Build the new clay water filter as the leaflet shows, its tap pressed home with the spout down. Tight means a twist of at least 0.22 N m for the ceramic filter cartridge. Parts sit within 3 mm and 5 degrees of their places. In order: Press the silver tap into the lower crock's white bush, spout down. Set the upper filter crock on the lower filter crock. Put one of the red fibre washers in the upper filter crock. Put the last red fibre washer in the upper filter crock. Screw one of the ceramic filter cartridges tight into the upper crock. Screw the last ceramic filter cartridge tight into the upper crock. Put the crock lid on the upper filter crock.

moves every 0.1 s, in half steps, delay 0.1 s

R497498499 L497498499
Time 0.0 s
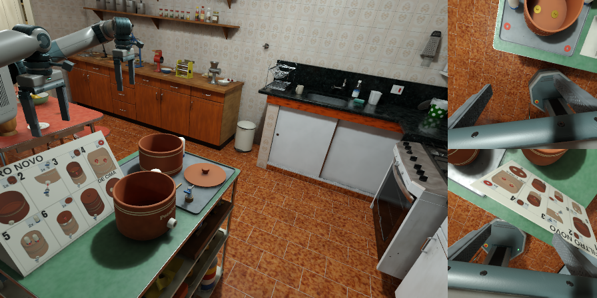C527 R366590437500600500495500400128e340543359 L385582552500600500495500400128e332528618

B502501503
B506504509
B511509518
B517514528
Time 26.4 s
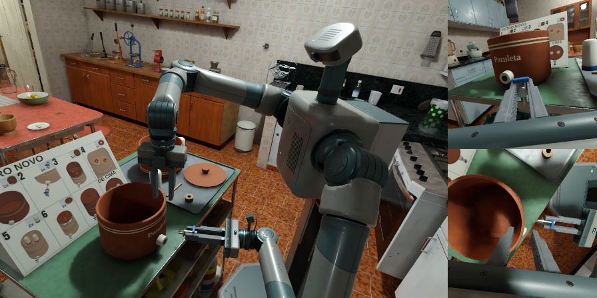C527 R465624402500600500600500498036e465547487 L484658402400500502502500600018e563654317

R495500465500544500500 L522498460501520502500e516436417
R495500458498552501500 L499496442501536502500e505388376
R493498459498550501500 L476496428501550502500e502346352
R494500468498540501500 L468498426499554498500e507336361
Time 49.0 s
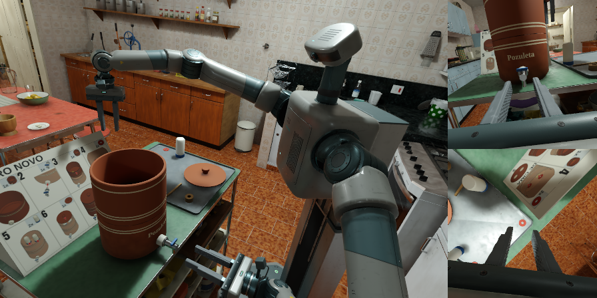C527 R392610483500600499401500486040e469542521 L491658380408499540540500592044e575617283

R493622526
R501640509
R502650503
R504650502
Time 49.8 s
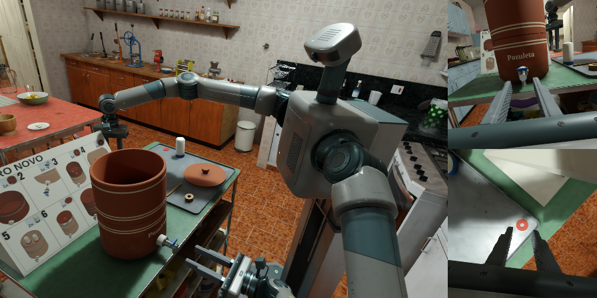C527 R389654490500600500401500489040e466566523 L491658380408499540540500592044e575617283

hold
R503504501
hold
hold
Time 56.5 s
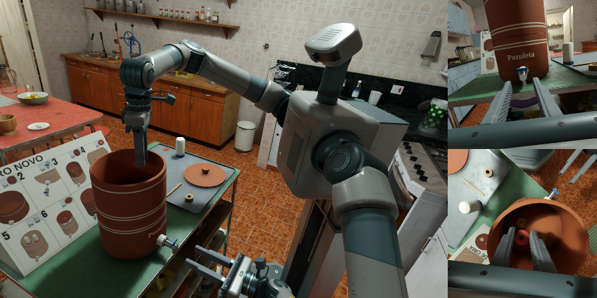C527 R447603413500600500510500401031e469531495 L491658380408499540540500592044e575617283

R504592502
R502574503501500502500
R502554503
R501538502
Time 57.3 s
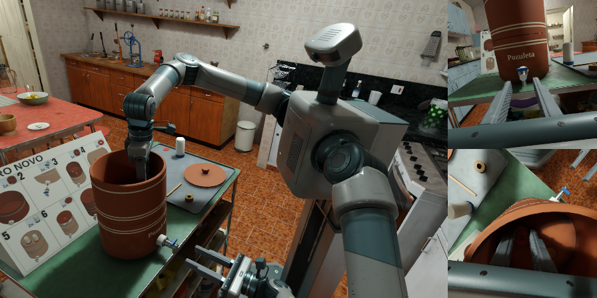C527 R447623413500600501510501401031e466542495 L491658380408499540540500592044e575617283

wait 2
R501504502
R499510503
R499516503
R502520503
R502520503
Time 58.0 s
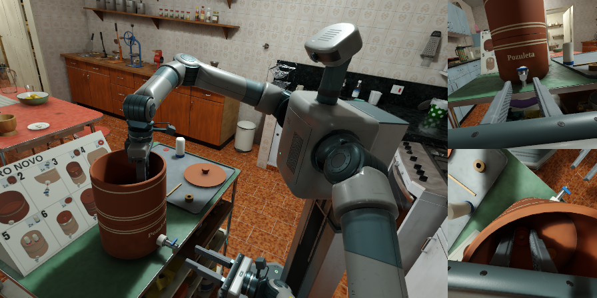C527 R447624413500600501510501401031e466543495 L491658380408499540540500592044e575617283

R502520503
hold
R502506503500500500513
hold
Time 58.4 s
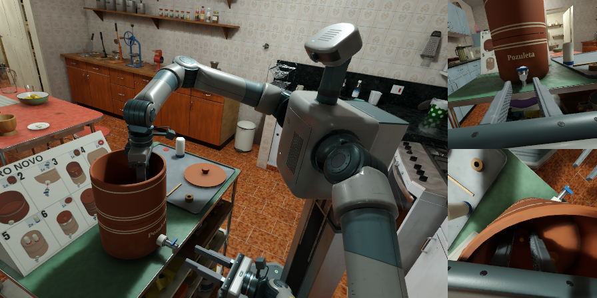C527 R447628413500600501510501401031e465545494 L491658380408499540540500592044e575617283

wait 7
R502498503
hold
hold
R502470503
R502438503
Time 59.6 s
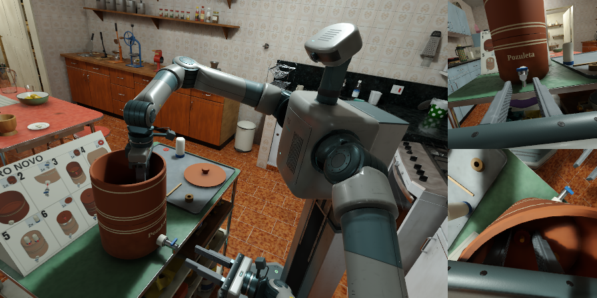C527 R447628413500600501510501401044e465545495 L491658380408499540540500592044e575617283

R501396502498496501500
R503370501500492500500
R502356503500488500500
R503358505500486500500e524430497
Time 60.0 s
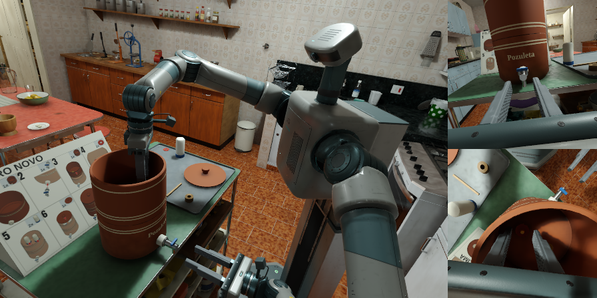C527 R447614413499600500512500401044e467538495 L491658380408499540540500592044e575617283

R501382521500486500500e521442511
R499412543500486500500e516458530
R493450580499484498500
R487478612499482498500
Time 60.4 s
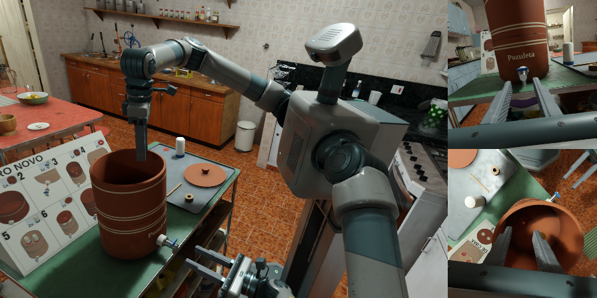C527 R447594415499600500520500402044e471527497 L491658380408499540540500592044e575617283

R486506639500478500500
R484522652500476500500
R485536656500474500500
R485542653502472499500
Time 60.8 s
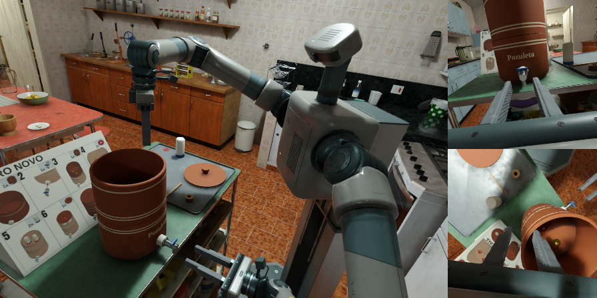C527 R444593436499600500532500405044e472529517 L491658380408499540540500592044e575617283

R485548653502472499500e528544627
R484552652502472499500e534544622
R484556652500470500500e540550621
R486558651500470500500e544552612
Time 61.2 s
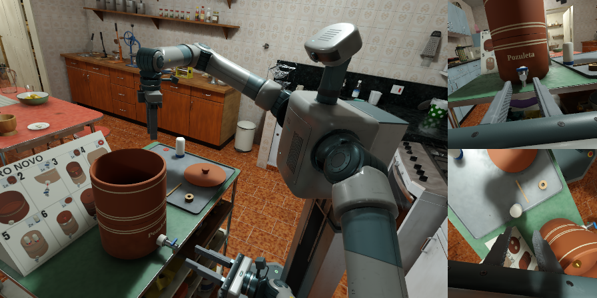C527 R441601462500600500547500412044e477536539 L491658380408499540540500592044e575617283

R486560651500470500500e548556607
R485562649502470499500e553552599
R485564646502470499500e556550593
R487568645502470499500
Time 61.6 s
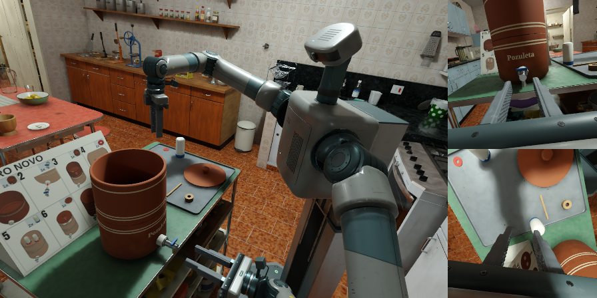C527 R439611487500600499562499421044e485545559 L491658380408499540540500592044e575617283

R486568643500470500500
R486570643500470500500
R485572642501472502500
R485576642501474502500
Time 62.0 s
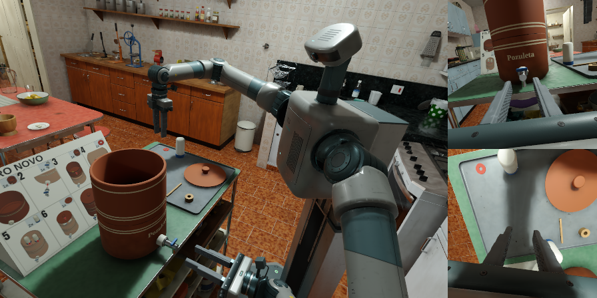C527 R436623511501600499574499433044e496554572 L491658380408499540540500592044e575617283

R486578639501474502500e548534546
R485580637501476502500
R488584635501476502500
R487588631501478502500
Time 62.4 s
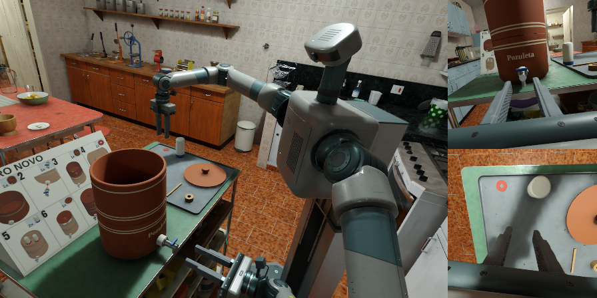C527 R434636534501600499584499445044e505561581 L491658381408499540540500592044e575617283

R489592622501480502500
R488592609501484502500
R493582582501488502500
R496566554501492502500
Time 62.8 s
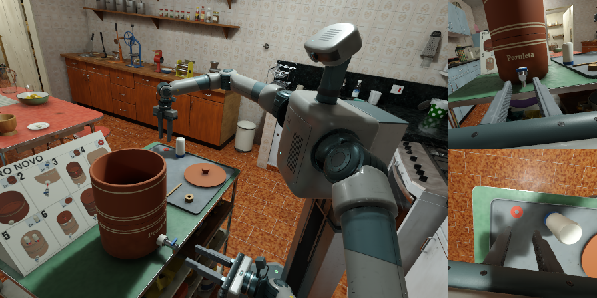C527 R431652556501600499590499456044e510567585 L491658381408499540540500592044e575617283

R500540526
hold
R501504502
hold
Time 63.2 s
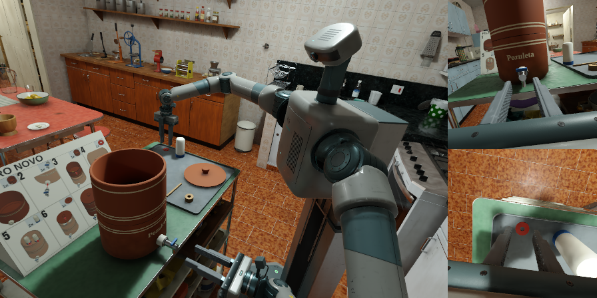C527 R431661563500600499591499459044e510570585 L491658381408499540540500592044e575617283

hold
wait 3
R501496494
hold
hold
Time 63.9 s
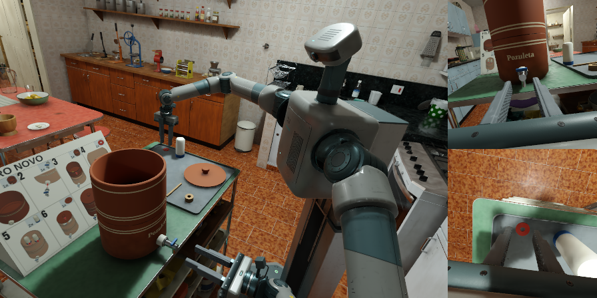C527 R431661563500600499591500459044e510571585 L491658381408499540540500592044e575617283

hold
hold
R502516499
R502534499502500499500
R503544498
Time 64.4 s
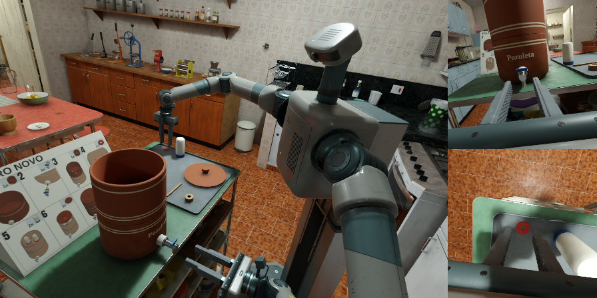C527 R431661562500600499591500459044e510571585 L491658381408499540540500592044e575617283

R502538499
R503530498
R502520499
R503512498
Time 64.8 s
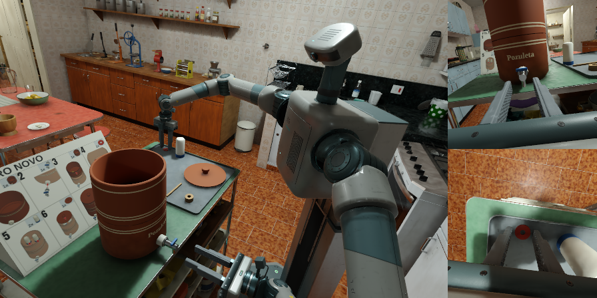C527 R431668562501600500591499459044e508573584 L491658381408499540540500592044e575617283

R502506499
hold
hold
hold
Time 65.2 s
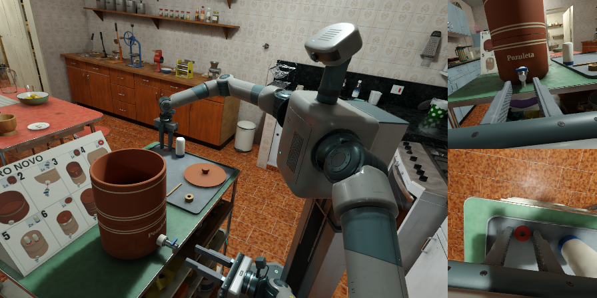C527 R431670562500600500591500459044e508574584 L491658381408499540540500592044e575617283

R502500499500498500484
hold
hold
hold
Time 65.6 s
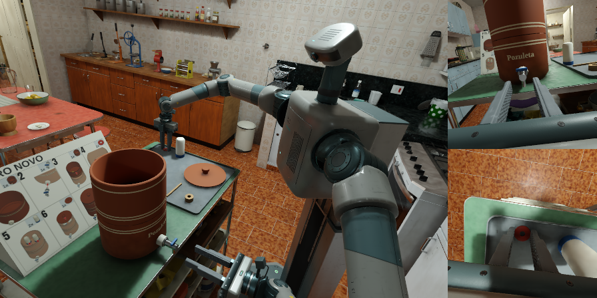C527 R431670562500600500591500460033e508574584 L491658381408499540540500592044e575617283

R503500501500500500494
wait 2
R502484499e500488500
R502466496
R503434486500496500500
R504408469500490500500
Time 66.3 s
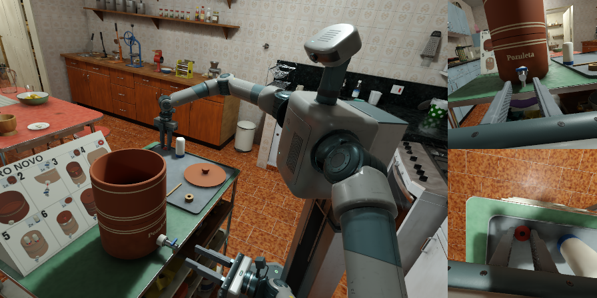C527 R430667562500600500591500460032e508573584 L491658381408499540540500592044e575617283

R506388442500482500500
R507380413500476500500
R507382391499470498500
R507390375499466498500e462456470
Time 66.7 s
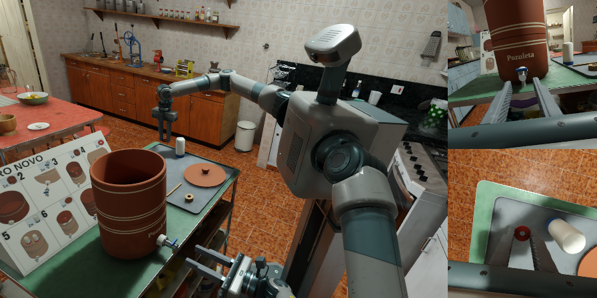C527 R431652554499600500595501467032e509567585 L491658381408499540540500592044e575617283

R509398367499464498500e450452458
R508404363500462500500
R511410359500460500500
R511414356500458500500
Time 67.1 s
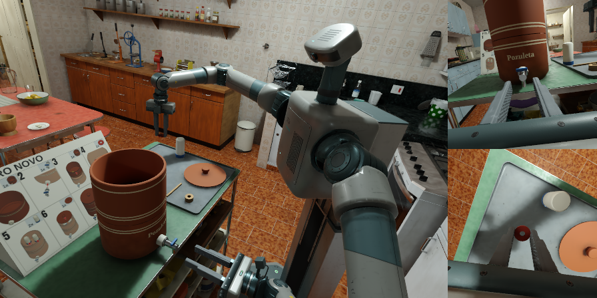C527 R432632529500600500600500490032e502560579 L491658381408499540540500592044e575617283

R509418353499456498500
R511424352499456498500
R510426350499454498500e433454412
R510428350500454500500
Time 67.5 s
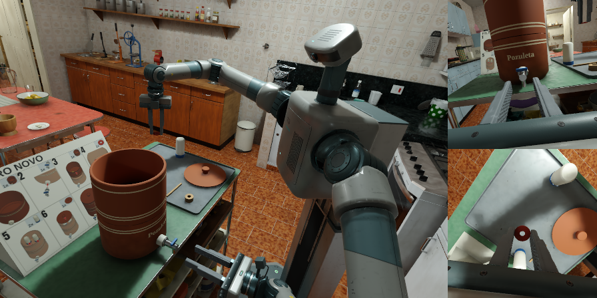C527 R433619505500600500599500516032e492553569 L491658380408499540540500592044e575617283

R510432347500452500500
R510434347500452500500
R509438345500452500500
R509438345498454501500e449460376
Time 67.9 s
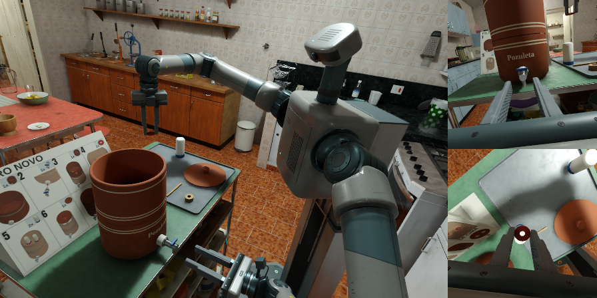C527 R433607479500600501591499542032e481546552 L491658380408499540540500592044e575617283

R511442344498454501500e454460371
R511442344498456501500
R511446344498456501500
R510450343498458501500
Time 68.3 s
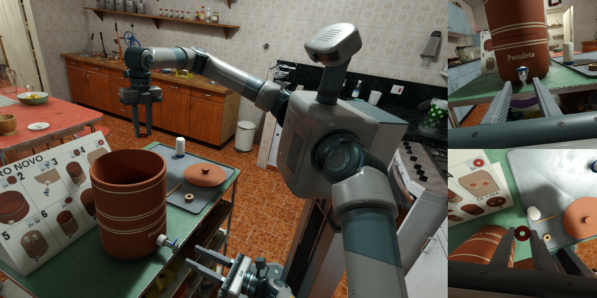C527 R434598452500600501576499565032e473539531 L491658380408499540540500592044e575617283

R510454343500460500500
R510456343500462500500
R511462340498464501500
R512468342498466501500e507484335
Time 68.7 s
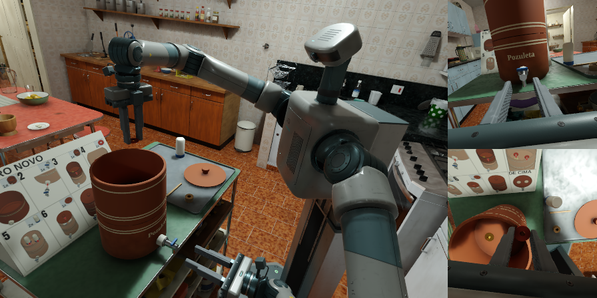C527 R435590425501600501559499581032e468535506 L491658380408499540540500592044e575617283

R510480347498470501500
R510492362498476501500
R507510394498482501500
R506522430499488503500
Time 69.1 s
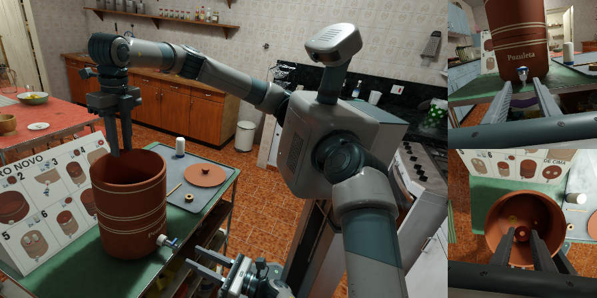C527 R437587400501600501544499590032e470533479 L491658380408499540540500592044e575617283

R502520466
hold
hold
hold
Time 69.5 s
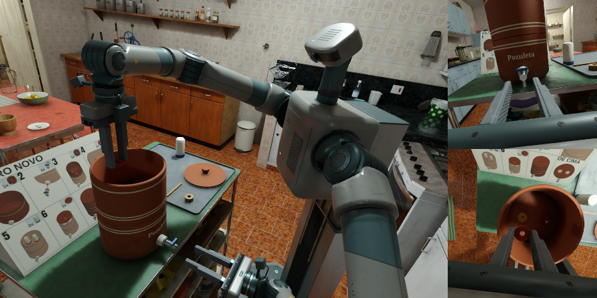C527 R437590393500600501541499591032e471535469 L491658380408499540540500592044e574617283

hold
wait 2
R503500505
R504500510
hold
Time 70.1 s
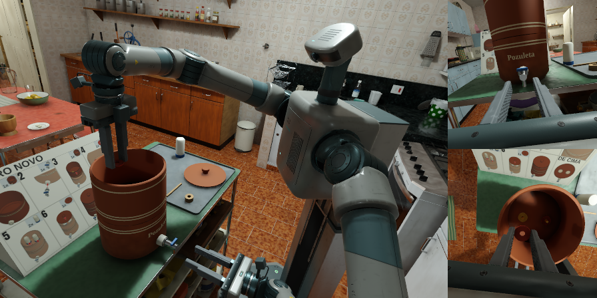C527 R437590393500600501541499591032e471535469 L491658380408499540540500592044e575617283

hold
hold
hold
R501520502497500499500
R501546502
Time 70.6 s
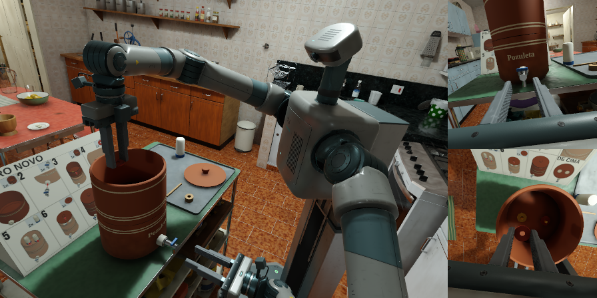C527 R437591393500600501541499591032e471535470 L491658380408499540540500592044e575617283

R499576503
R501594502
R501604502
R504604502
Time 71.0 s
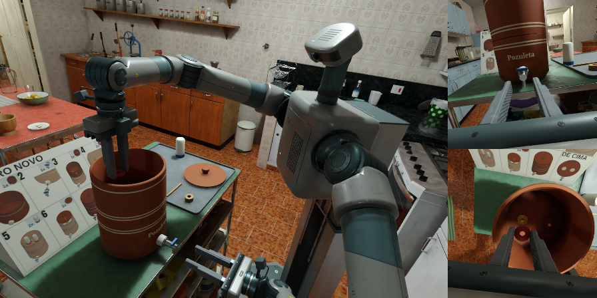C527 R436601393501600500541500591032e469541472 L491658380408499540540500592044e575617283

R502590503
R502574503
R502554503
R502538503
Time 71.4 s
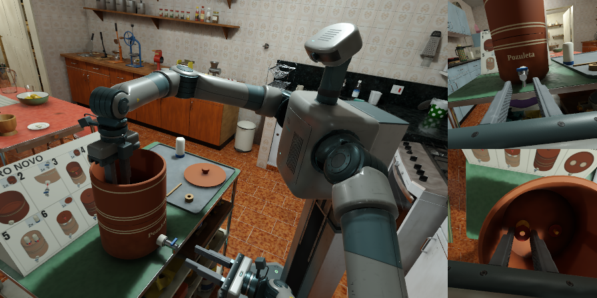C527 R436617393501600500541500591032e467550473 L491658380408499540540500592044e575617283

R504522502
hold
hold
hold
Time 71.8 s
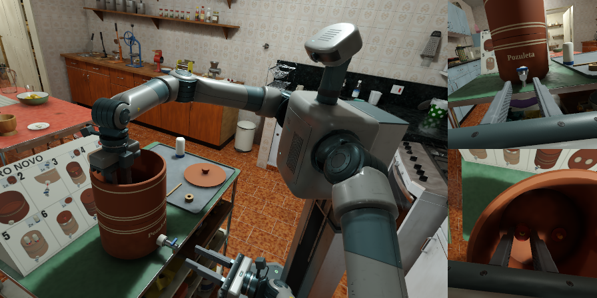C527 R437623393501600500541500591032e466553474 L491658380408499540540500592044e575617283

R502504503
R502510503
R502516503
R501518502
R501520502
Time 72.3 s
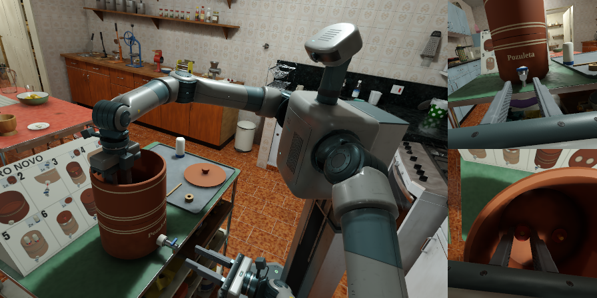C527 R437624393500600500541500591032e466554474 L491658380408499540540500592044e575617283

R501518502
R502512503
R502506503498500501512
hold
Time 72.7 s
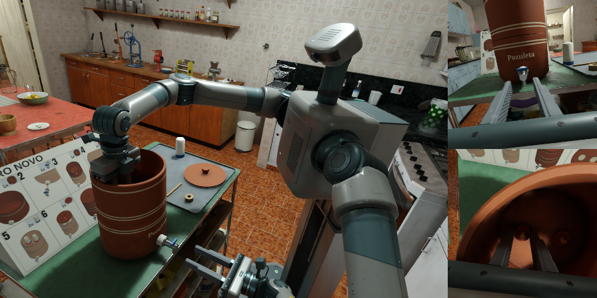C527 R436628393501600500541500591032e466556474 L491658380408499540540500592044e575617283

hold
R502498503500500500500
hold
hold
R503468501
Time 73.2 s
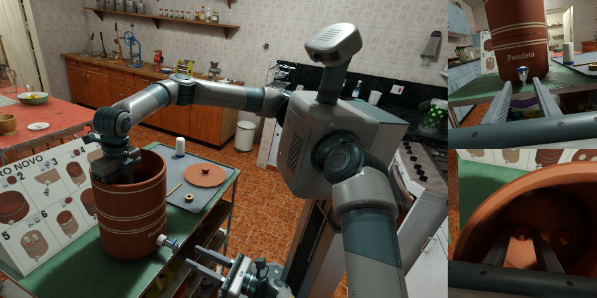C527 R436628393500600499541501591044e466557474 L491658380408499540540500592044e575617283

R502438503500498500500
R503402508500492500500
R505388516500486500500
R504394526500484500500
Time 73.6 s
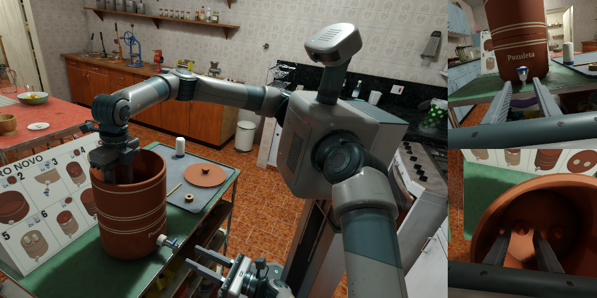C527 R436618394500600499539500592044e466552474 L491658380408499540540500592044e575617283

R505410537500482500504
R506414558500476500500
R506410581500468500503e502448567
R509410608500460500500
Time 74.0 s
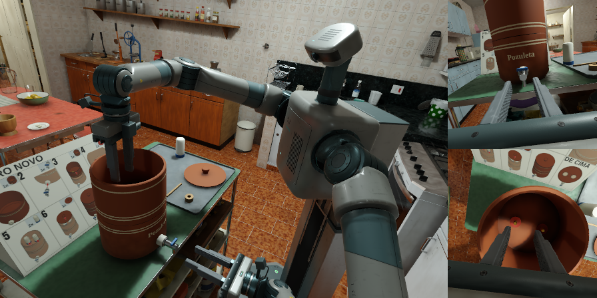C527 R437602400500600499527501596051e467543479 L491658380408499540540500592044e575617283

R511416630500454500503
R513434648500448500500
R511454656502446499503
R512476662502444499500
